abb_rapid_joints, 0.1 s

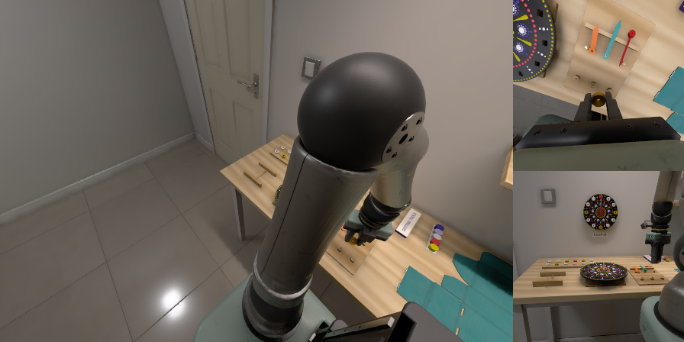R joints 60 6 -42 139 6 38 -45, -14 -305 96, 0 2 -100, -88 -48 -1, 25. Torso joints 459. Base. Camera -7 97 672, 53 -46 -72, -66 -76 0
MoveAbsJ [59.6,6.3,-41.8,138.5,6.2,38.2,-44.9], vmax, fine, tool0;
g_MoveTo 24.7;
Set_torso [459.2];
Set_base [0.0,0.0,0.0];

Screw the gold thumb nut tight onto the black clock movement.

MoveAbsJ [57.5,4.0,-38.7,137.7,3.5,40.5,-54.0], vmax, fine, tool0;
g_MoveTo 0.0;
